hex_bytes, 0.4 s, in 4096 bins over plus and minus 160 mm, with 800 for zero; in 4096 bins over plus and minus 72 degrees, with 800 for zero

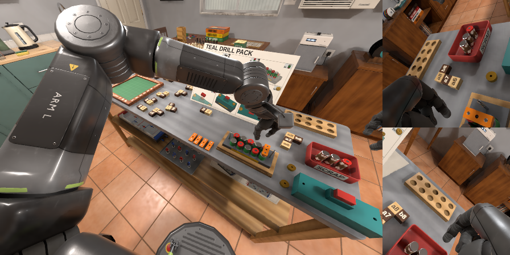R 441 266 198, 0 100 0, 47 0 88, 21, tips 15 21 124, 15 73 126, 7 43 74, -10 40 66, -21 39 60. L 229 341 275, 0 100 0, -97 0 -25, 14, tips 15 -26 124, 15 -67 125, 7 -42 73, -10 -40 66, -22 -40 59. Base. Head 18 40. Camera 417, -3 73 68, 100 4 0

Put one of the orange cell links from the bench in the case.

800800800800800800C7080080080080080080080080080080080080080080080070C9647A680B8007939AE7FD8CA8008027328007F37F680980080080080A80D80C800800800800800
